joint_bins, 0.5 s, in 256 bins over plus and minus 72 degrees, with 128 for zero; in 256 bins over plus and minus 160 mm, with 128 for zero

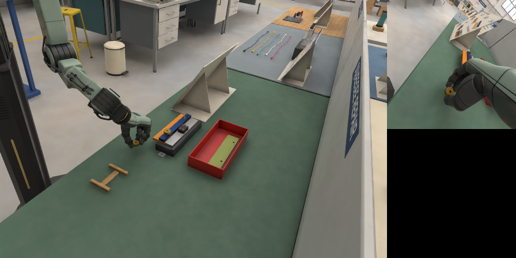R joints 72 9 84 37 -98 -97, 315 -352 43, 1 -1 -100, 88 47 0, 19, tips 20 37 148, 31 76 150, 8 75 150, -13 49 70. Torso joints 825. Base. Camera 118 -1179 712, 38 72 -57, 91 -41 10

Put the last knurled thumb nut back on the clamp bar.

118 123 152 136 123 104 11 128 128 128 128 128 128 128 128 128 128 130 128 128 128 128 128
